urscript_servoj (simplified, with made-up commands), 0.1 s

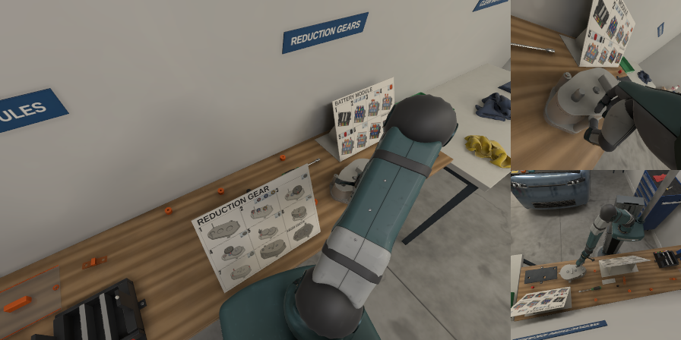R joints 50 44 118 -20 0, 408 -396 76, 2 -2 -100, 64 -77 2, 6, tips 17 32 106, 18 62 108, 6 43 74. Torso joints 765. Base. Head -17 50. Camera 14 150 853, 62 -19 -76, -29 -96 0
servoj([0.8790, 0.7669, 2.0585, -0.3540, 0.0011])
rq_move(240)
set_thumb([0.017, 0.032, 0.106])
set_index([0.018, 0.062, 0.108])
set_middle([0.006, 0.043, 0.074])
set_torso([0.765])
set_base([0.000, 0.000, 0.0000])
set_head([-0.2982, 0.8705])

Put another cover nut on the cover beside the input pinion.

servoj([0.8829, 0.7658, 2.0619, -0.3563, -0.0018])
rq_move(239)
set_thumb([0.017, 0.031, 0.106])
set_index([0.018, 0.062, 0.107])
set_base([0.000, 0.000, 0.0001])
